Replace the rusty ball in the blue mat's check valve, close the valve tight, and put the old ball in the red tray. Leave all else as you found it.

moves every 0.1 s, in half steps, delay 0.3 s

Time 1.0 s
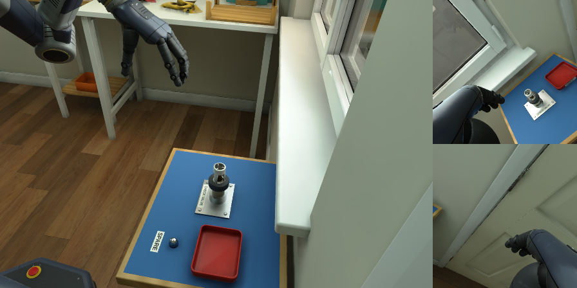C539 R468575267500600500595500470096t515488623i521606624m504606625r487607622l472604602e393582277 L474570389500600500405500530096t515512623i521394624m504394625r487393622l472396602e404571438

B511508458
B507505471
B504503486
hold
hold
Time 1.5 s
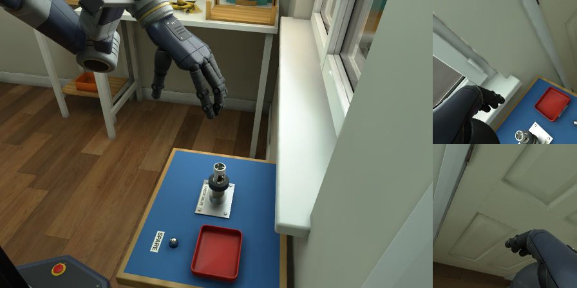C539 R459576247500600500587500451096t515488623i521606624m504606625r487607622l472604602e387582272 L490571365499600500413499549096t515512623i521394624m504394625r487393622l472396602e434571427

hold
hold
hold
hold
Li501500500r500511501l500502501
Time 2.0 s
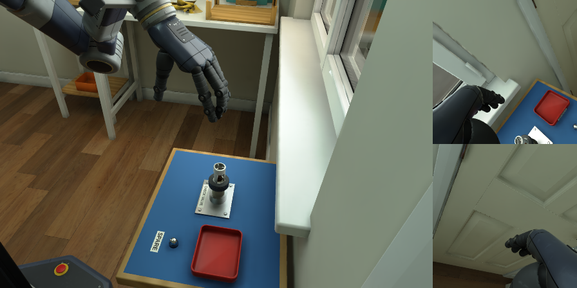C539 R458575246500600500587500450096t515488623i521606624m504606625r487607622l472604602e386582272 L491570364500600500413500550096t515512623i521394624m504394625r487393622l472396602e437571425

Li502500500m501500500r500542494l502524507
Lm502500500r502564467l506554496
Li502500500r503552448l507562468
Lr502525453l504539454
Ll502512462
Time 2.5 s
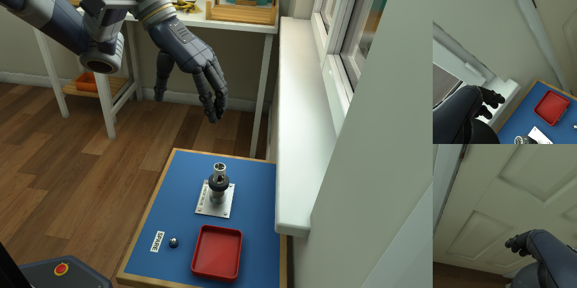C539 R458575246500600500587500450096t515488623i521606624m504606625r487607622l472604602e386582272 L491570364500600500413500550096t515512623i522395624m504394625r487421620l473410608e437571425

Lr500500493
Lt500499500i500501500m500501500r500499497
L500506502500508500500t500491501i500512501m500509500l500500498
L509520506500518498500t500489501i500515501m500512500
L518538511500530498500t500485501i500513500m500512500
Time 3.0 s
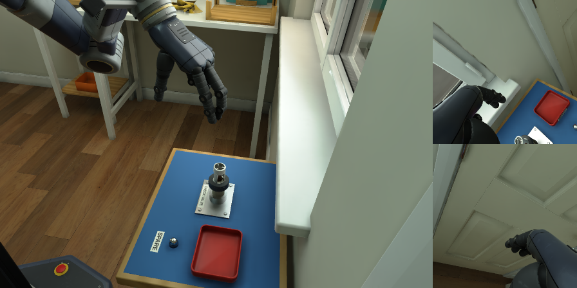C539 R458575246500600500587500450096t515488623i521606624m504606625r487607622l472604602e386582272 L491570364500600500413500550096t515512623i524395624m506394625r490460568l479461561e437571425

L525552514500540500500t500487500i500510500m500512500
L530562517500546500500t500494500i500505500m500510500
L532566518500546498500t500495500i500504500m500505500
L532566518500546498500t500497500i500501500m501500500
L532566516500546500500t500491500i500503500m500501500r500500499l501500499
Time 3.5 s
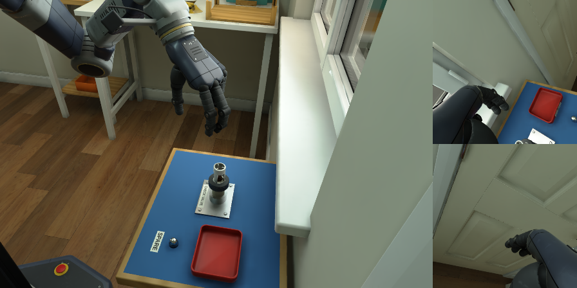C539 R458575246500600500587500450096t515488623i521606624m504606625r487607622l472604602e386582272 L496580366500600500430500571068t515495624i524413625m506410625r490460566l478461560e431574425

L532564516500546500500t500499500i500501500m500501500r500501500l501500500e526482509
L530560517500546498500m500502500
L525550516500542498500i500499500
L518536509500534498500
L509520504500522498500r500499500
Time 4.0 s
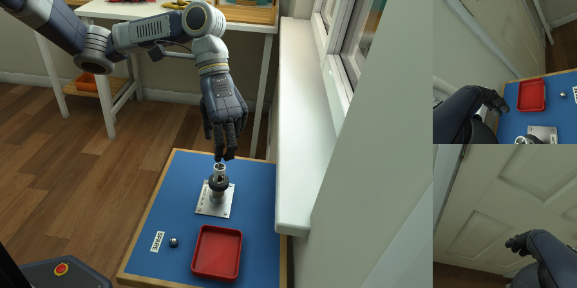C539 R458575246500600500587500450096t515488623i521606624m504606625r487607622l472604602e386582272 L505599371499600500467500594059t515489624i524416625m506414625r490460566l479461560e433573426

hold
hold
hold
hold
hold
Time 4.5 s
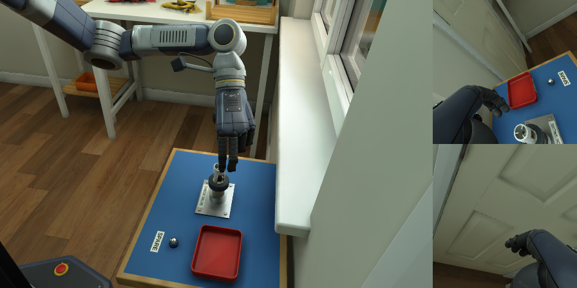C539 R458575246500600500587500450096t515488623i521606624m504606625r487607622l472604602e386582272 L509606373500600499488501599061t515491624i524415625m506415625r490460566l479461560e439569426

hold
L496498499
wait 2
L498500498502504500500t500499500i500501500m500501500
L495510497500522500500t500497500i500502500
L491524498500544500500t500491500i500505500m500504500r500500498l500500498
L491536498500566500500t500496500i500502500m500502500r500500499l500500499
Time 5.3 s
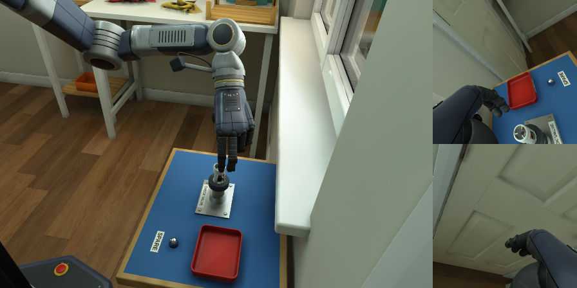C539 R458575246500600500587500450096t515488623i521606624m504606625r487607622l472604602e386582272 L509606373500600499488501599061t515491624i524415625m506415625r490460566l479461560e439570426

L493544495500580500500t500501500i500499500m500501500r500500501
L495542497500584500500i500498500r500500501l500500501e575458467
L496536499500586500500
L498530500500586498500
L498528498500584498500
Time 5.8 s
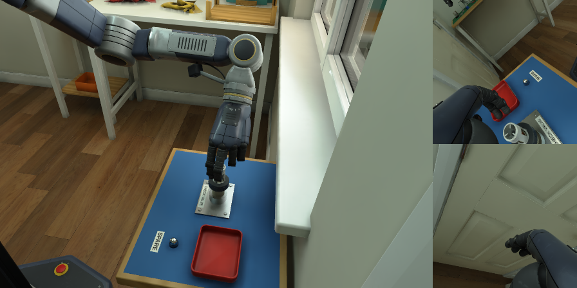C539 R458575246500600500587500450096t515488623i521606624m504606625r487607622l472604602e386582272 L508614372500600500535500594053t515486624i524418625m506417625r490460565l479461559e450565422

L498526498500572500500
L498522498500556500500
L496512501500530500500
L498502500500510498500
hold
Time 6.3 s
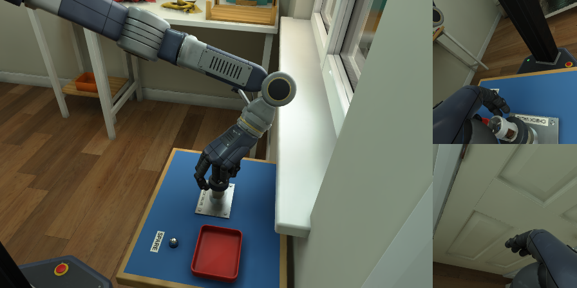C539 R458575246500600500587500450096t515488623i521606624m504606625r487607622l472604602e386582272 L508623372499600500591501542057t515489624i524417625m506417625r490460566l478461560e466556408

hold
L496498501t500495500i500504500m500504500
L494498501500498500500t500488500i500512500m500512500
Lt500488500i500512500m500512500
Lt500499500i500501500m500501500
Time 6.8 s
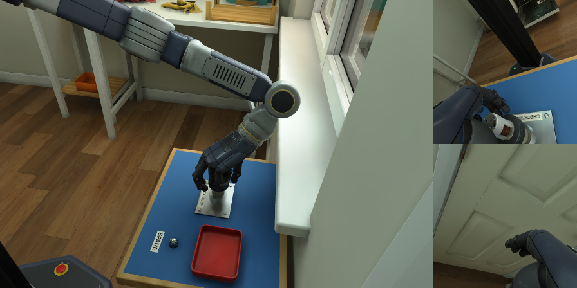C539 R458575246500600500587500450096t515488623i521606624m504606625r487607622l472604602e386582272 L508625372500600499596500528057t515489624i524417625m506417625r490460566l478461560e468555405

Lt501489498i499501499m500502498r500500499l500500499
L496498501502496500500t502473493i499509498m500510496r500500497l501500497
L496498501502490500500t504459485i498518495m499518493
L496496499500482500500t504461486r500500497
L494496499498464500500t505459485i498521495m499521493r500500497l501500498e486506523
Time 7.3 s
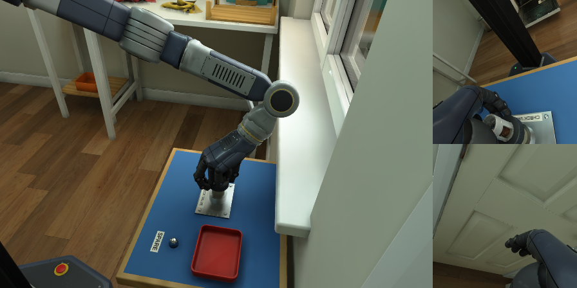C539 R458575246500600500587500450096t515488623i521606624m504606625r487607622l472604602e386582272 L507625372500600499596500529043t515483625i524425625m506425625r490460566l478461559e467555405

L493496497498442500500l501500498
L493496497500416500500t509460485r500500497l500500498
L497496496500398500500t514460485i496517495r500500497l500500498
L497498496500390498500t516464488i496514496m500518494l500500498e408554552
L498498498500390498500t515467489i496513496m500516495r500499497l500499498
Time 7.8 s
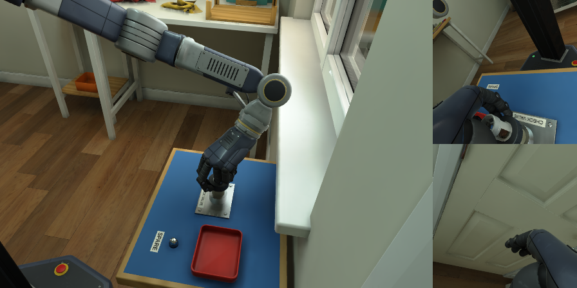C539 R458575246500600500587500450096t515488623i521606624m504606625r487607622l472604602e386582272 L507625373500600500579500561037t507479624i526429625m506426625r490460561l479461555e463557411

L496498499500390500500t509469490i497514497m500515496l500499498
L494498499500390500500m500514496
L492500500500392500500t504468490i498517496m500515496r500499499l500499499e393562473
L491500498500392500500e401558451
L493498497500392500500t504467489i497519495m501516494r499499499l500499499e412556421
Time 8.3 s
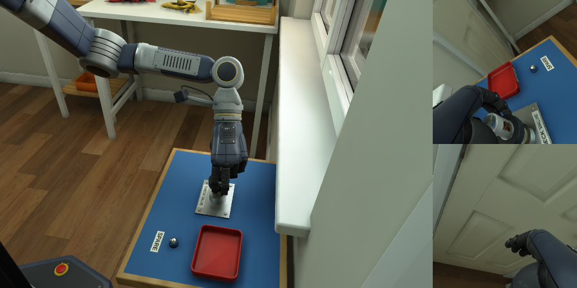C539 R458575246500600500587500450096t515488623i521606624m504606625r487607622l472604602e386582272 L508625373500600500488500599038t517480624i524426625m505427625r490459557l479460552e438573422

L495498497500392500500
L495498497502392500500
L497498496502392500500t504466489r500498499e467522402
L495498497502398502500e493508442
L496498499502406502500t504465488m501516495e521502482
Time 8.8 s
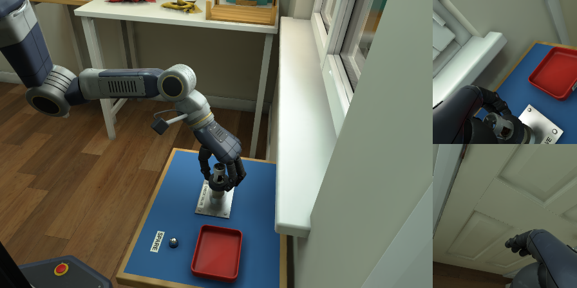C539 R458575246500600500587500450096t515488623i521606624m504606625r487607622l472604602e386582272 L507625373500600499408500540038t516479624i524426625m505427625r490458556l478459551e412589405

L496500499502410502500
L496500499502408502500
L496500499502402502500t503465488
L498498500502396502500i498520495
L498498498502410500500
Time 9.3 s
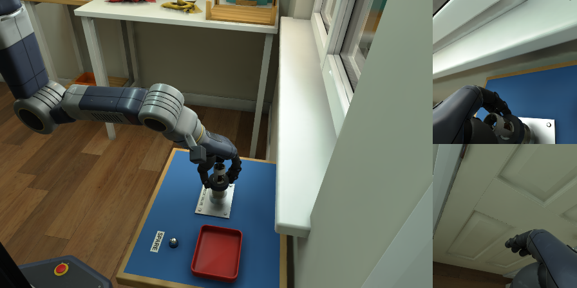C539 R458575246500600500587500450096t515488623i521606624m504606625r487607622l472604602e386582272 L507625373500600499413499451038t516479624i524426625m506426625r490457556l478459551e412591392

L498496498502452500500
L498496500500486500500
Lt503467489i497519495
hold
L498498500500502500500t502479495i498511498m500510497
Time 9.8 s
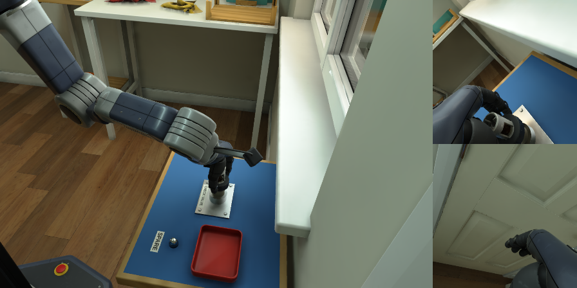C539 R458576246500600500587500450096t515488623i521606624m504606625r487607622l472604602e386582272 L507625372500600501465501406038t516479624i525426625m506426625r490457556l478459551e434586392

L498498500500506500500t500496500i499502500m500502500
L498498500500518500500t500501500i500499500m500499500
L498498500500540500500t500502500i500497500m500497500
L498500500500562500500t500502500i500496500m500496500
L496500501498582500500t499507500i500494500m500494500r500501501l500501501
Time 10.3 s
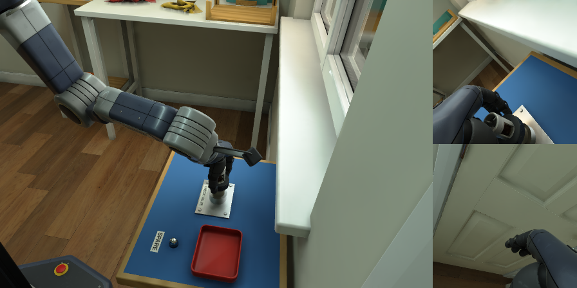C539 R458575246500600500587500450096t515488623i521606624m504606625r487607622l472604602e386582272 L507625372500600501462501407040t516481625i525425625m506426625r490457556l478459551e434586392

L496498501498592500500t499508500i499494500m500494500r500501502
L498498500500592498500t499505500i499497500m500497500r500502506l500501504
L498498498500588498500r500501504l501501504e439506477
L498498500500586498500t500499500r500502507l501501506
L500498502500586498500r500501505
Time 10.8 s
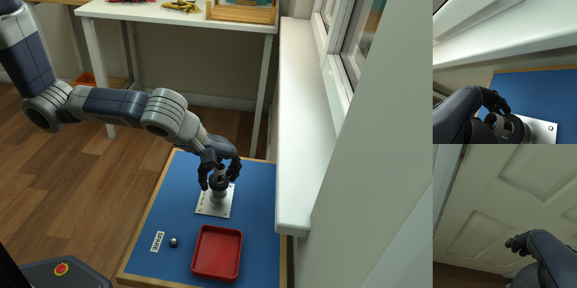C539 R458575246500600500587500450096t515488623i521606624m504606625r487607622l472604602e386582272 L507625372499600500412499453055t515489625i524418625m506418625r490458557l478459552e416591393

L498500500500590498500l500500503
L498500502500594498500r500500502l500500502e533492555
L498500502500598500500
L496500503500600500500
L496498501498600500500
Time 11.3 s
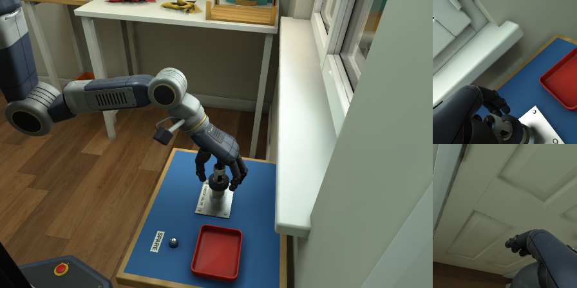C539 R458575246500600500587500450096t515488623i521606624m504606625r487607622l472604602e386582272 L507625372500600500406500535055t515488625i524418625m506419625r490460565l478461558e408591391

L496498501498600502500
L498498500500600502500
L498498500500600500500
L498498498498600500500
L498496498498598502500e606430502
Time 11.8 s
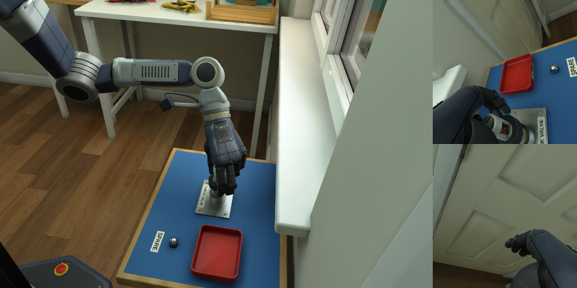C539 R458575246500600500587500450096t515488623i521606624m504606625r487607622l472604602e386582272 L507625373500600500474500597055t515488625i524418625m506419625r490460566l478461559e426583412

L498496500500598500500
L498498500500598500500
L498498498500598500500
L498496498500598500500e567450445
L498496498500568500500
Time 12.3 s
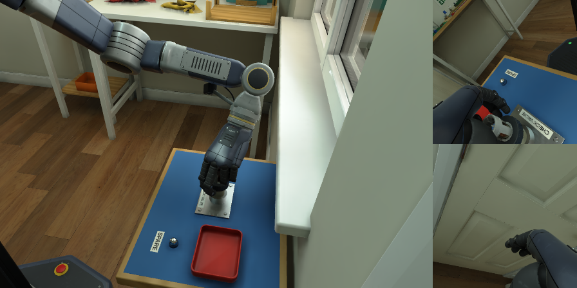C539 R458575246500600500587500450096t515488623i521606624m504606625r487607622l472604602e386582272 L507625373500600500563500577055t515488625i524418625m506419625r490460566l478461559e453566415

L498498500500528500500
hold
hold
L498498498t500498500i500502500m501502500
Lt500495500i500505500m501505500
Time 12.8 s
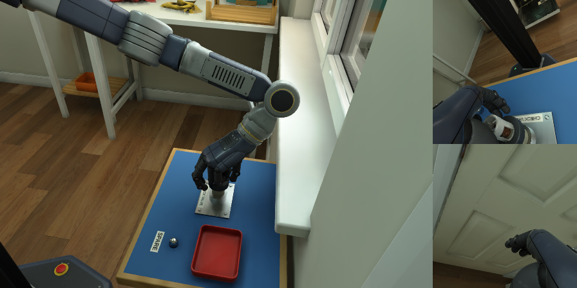C539 R458575246500600500587500450096t515488623i521606624m504606625r487607622l472604602e386582272 L507625372499600500596501528055t515488625i524418625m506419625r490460566l478461559e467557405

L498496498500498498500m500505500
Lt500496500i500505500m500505500
L498498500500494500500t500496500i500505500m500504500
L498498500500488500500t500500499i500501500m500501500
L496498499500468500500t501489498i499504499m500504498r500500499l501500499
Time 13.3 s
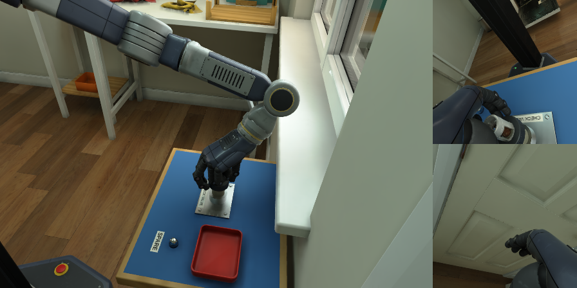C539 R458575246500600500587500450096t515488623i521606624m504606625r487607622l472604602e386582272 L507625372500600499596500529047t515485625i524422625m506423625r490460566l478461559e467557405

L496498499502444500500t502475495i499510498m499511497r500500497l501500497
L496498501500424500500t503466490i498516496m499515495
L496498501500408500500t503469491i498514497r500500497e436542547
L496498499500402500500t504471492i498515497m500514496r500500497l500500498
L494498499500402500500t504476494i499513498m500512497l501500498
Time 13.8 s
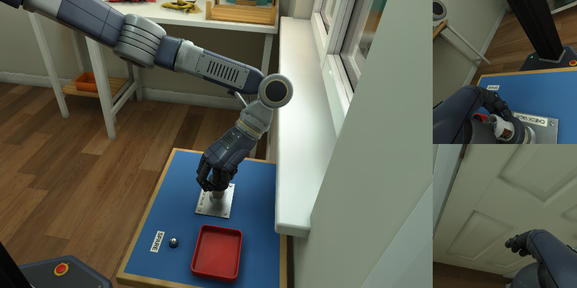C539 R458575246500600500587500450096t515488623i521606624m504606625r487607622l472604602e386582272 L507625372500600500581500558040t514481624i524426625m506427624r490460564l479461557e463560409

L496498499500400500500t503480496i499510499m500510498r500500497l501499498
L496500499500400500500t503485498i499507499m500508499r500500497l500499498e400558497
L496500499500400498500t503489498i499505499m501506499l500500498
L496500499500400500500t503492499i499504499m501504499r500499497l500500498
L496500499500402500500t503494499i499503499l500499498
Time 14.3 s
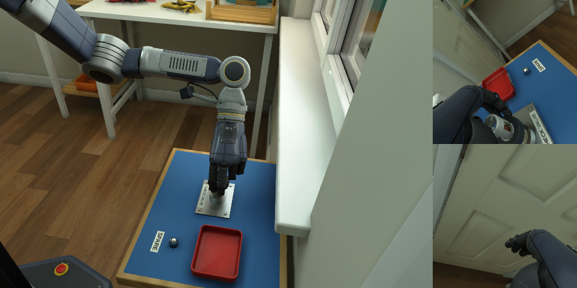C539 R458575246500600500587500450096t515488623i521606624m504606625r487607622l472604602e386582272 L507625372500600500502500600039t513481624i524426626m506427625r490460560l479460554e441574418

L496500499502402500500t504495499m500504499r499498500l500499500
L496500499502400500500t504493499i499505499m500506499
L496500499502400500500t503488498i499508499m500507498r500499500
L496498499502404500500t503482497i499510499m500510498r500499499l500500499
L496498499500406500500t503481496i499511498m500510497r500499498l500499499
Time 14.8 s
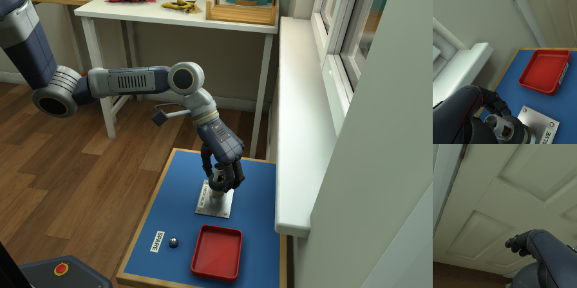C539 R458575246500600500587500450096t515488623i521606624m504606625r487607622l472604602e386582272 L507625372500600500420500560041t514482624i523425625m506426625r490459557l479459552e416588404

L496500499500406500500t503483497e507502484
L496500499502408502500t502486498i499509499m500509498
L495500497502408502500t501487498i499508499m500508498l500500499
L496500499502404500500t501488498m500507498
L496500499502400500500t501490499i499507499m500506499
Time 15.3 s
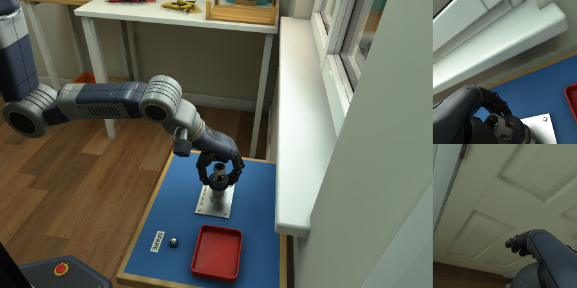C539 R458575246500600500587500450096t515488623i521606624m504606625r487607622l472604602e386582272 L507624373500600499403500474040t515480624i524426625m506426625r490457556l478458551e408592389

L498500498500402502500t501491499i499506499
L498498498500432502500t501492499
L498498498500472500500m500505499
L496500499500494500500t501492499i499505499
Lt501493499l501500501
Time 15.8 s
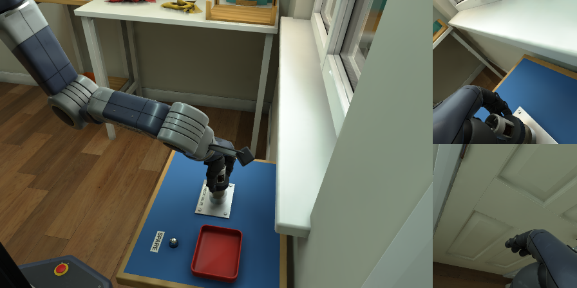C539 R458575246500600500587500450096t515488623i521606624m504606625r487607622l472604602e386582272 L507624372500600500460500409040t515481625i524426626m507426625r490457556l478458551e430588392

Lt501494499i499504499m500504499l500500501
L498500498500504500500t500497500i499502500m500502500
L498500498500508500500t499500500i500500501m500499500l500500499
L498500498500526500500t500502500i500499500m500498500l500500499
L498500500500550500500t500503500i500498500m500497500
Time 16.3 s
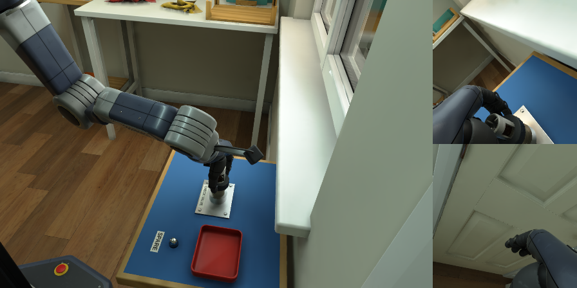C539 R458575246500600500587500450096t515488623i521606624m504606625r487607622l472604602e386582272 L507624372500600500466500406041t516481624i524425625m507426625r490457556l478458551e434587391

L498498500498572500500t500505500i500496500m500497500
L498498500500588500500t500506500i500494500m500494500r500502502l500500501
L498498500500594498500t499504500m500495500r500501504l501502505
L498498500500590498500i500498500m500497500l501501504
L498498500500586498500r500501506l501502506
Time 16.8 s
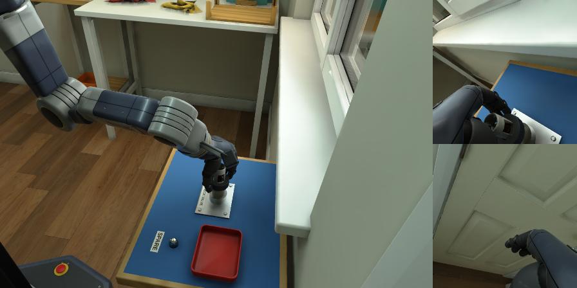C539 R458575246500600500587500450096t515488623i521606624m504606625r487607622l472604602e386582272 L507625372499600500429499430049t516485625i524421626m507422626r490457556l477458551e424589393

L500498500500586498500i500501500l500500503
L500498502500588498500r500501505l500500503
L498498502500592498500r500500502e520496531
L498498502500596498500r500500502l501501502
L499500504500598500500
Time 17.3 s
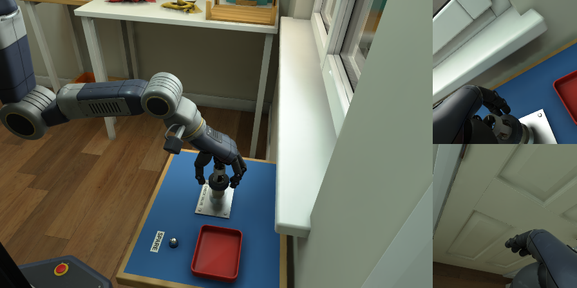C539 R458575246500600500587500450096t515488623i521606624m504606625r487607622l472604602e386582272 L507625372499600500400499508056t515489625i524418626m507418626r490460563l478460557e407592388

L498498502498600500500
L498498502498600500500
L496498501500600500500
L496498501500600502500
L498498500500600502500
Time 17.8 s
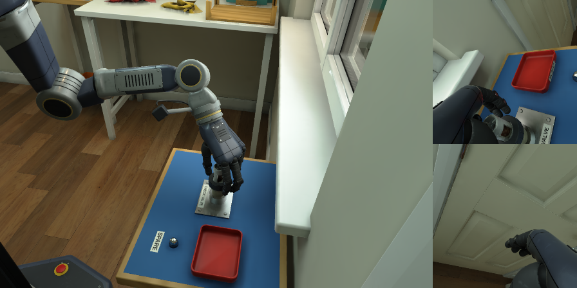C539 R458575246500600500587500450096t515488623i521606624m504606625r487607622l472604602e386582272 L507624372501600500446500584055t515489625i524418626m507418626r490460566l479461559e419589402

L498498500500600500500
L498498498500598500500
L498498498500598500500
L498496500500600500500
L498496500500598500500e575442457
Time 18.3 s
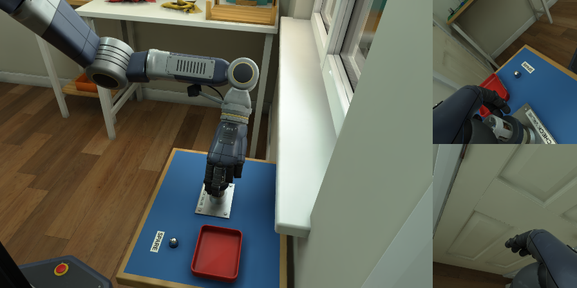C539 R458575246500600500587500450096t515488623i521606624m504606625r487607622l472604602e386582272 L507625372500600500537500593055t515489625i524418626m507418626r490460566l479461559e444575413

L498498498500588500500
L498498500500552500500
hold
L496498501500502500500
hold
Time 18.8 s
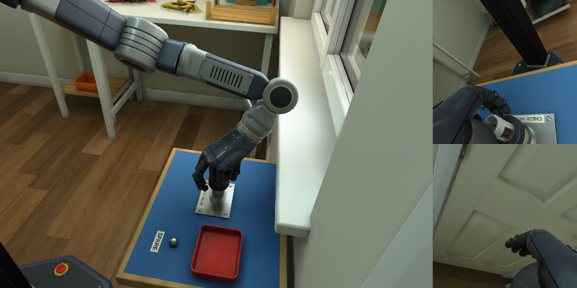C539 R458575246500600500587500450096t515488623i521606624m504606625r487607622l472604602e386582272 L507625372500600500595501531055t515489625i524418626m507418626r490460566l479461559e464560404

L498498498
Lt500495500i499505500m500506500
hold
Lt500495500i500505500
L498498500500498498500t500496500i500505500m500505500
Lt500500499i500502500m500501500
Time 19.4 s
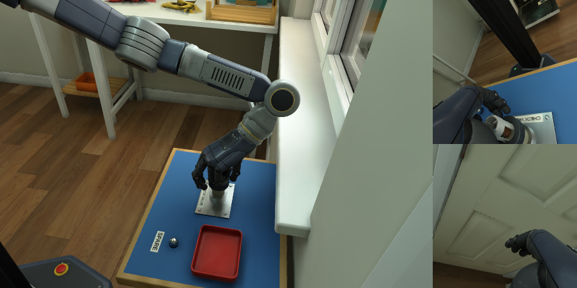C539 R458575246500600500587500450096t515488623i521606624m504606625r487607622l472604602e386582272 L507624372499600500596501529054t515488625i524419626m507419626r490460566l479461559e466559402

L496498501500494500500t501490498i499506498m500505498r500500499l500500499
L496498501500486500500t502478495i499511497m499510496r500500497l500500497
L498498498500466500500t502471493i499513496m499513495l501500497
L498496498500442500500t503473494i499512498m499512497r500500497l501499497
L496496499500422500500i498514498m500513497r500500497l501499498
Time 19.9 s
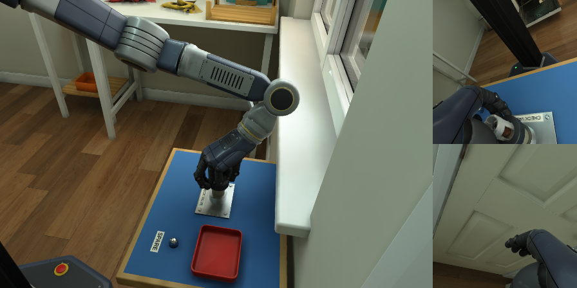C539 R458575246500600500587500450096t515488623i521606624m504606625r487607622l472604602e386582272 L507624372500600499595500531043t515483624i523426626m507425625r490460566l479461559e465560403

L496498499500408500500t503476494i498513498m500512497l501499498e434546541
L496498499500402500500t502479496i499511498m500510498r500500497l500500498
L496498501500402500500t502484497i499508498m500507498l500500498
L496498501500402500500t502489498i499505499m500505499r500499497l500500498
L496498499500400500500t503492499i499504499m500504499l500499498
